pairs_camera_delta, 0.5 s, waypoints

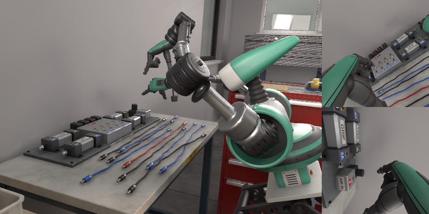R -35 -59 1495, -14 42 90, -98 -18 -7, 72, tips 15 -12 123, 16 105 124, 6 44 74, -10 40 66, -21 39 60. L -11 -135 1145, -5 98 21, 92 12 -38, 72, tips 15 12 123, 16 -106 124, 6 -44 74, -10 -40 66, -21 -39 60. Base. Camera 413, 5 -98 -21

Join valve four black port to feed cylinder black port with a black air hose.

R: position x=+70 y=+7 z=+22 rotation rx=-3.5 ry=+24.0 rz=-3.5 grip=-1 thumb thumb_x=+0 thumb_y=+0 thumb_z=+0 index index_x=+0 index_y=+0 index_z=+0 middle middle_x=+0 middle_y=+0 middle_z=+0 ring ring_x=+0 ring_y=+0 ring_z=+0 little little_x=+0 little_y=+0 little_z=+0 | L: position x=+0 y=+0 z=+0 grip=-1 thumb thumb_x=+0 thumb_y=+0 thumb_z=+0 index index_x=+0 index_y=+0 index_z=+0 middle middle_x=+0 middle_y=+0 middle_z=+0 ring ring_x=+0 ring_y=+0 ring_z=+0 little little_x=+0 little_y=+0 little_z=+0 | base forward=+0 left=+0 turn_left=+0.0
